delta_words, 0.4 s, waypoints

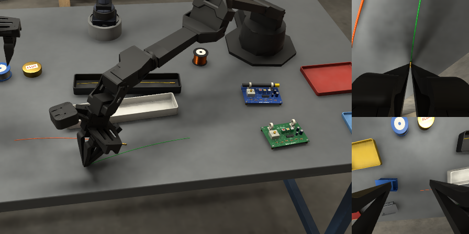R -369 653 832, -2 100 0, 99 2 12, 66. L -147 791 671, -31 91 -28, 54 -8 -84, 3. Camera 1657, 5 69 72, 100 -7 0

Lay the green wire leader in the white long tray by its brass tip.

R right 0 L left 17 up 114 away 56 tipaway 1 cw 2 close 3
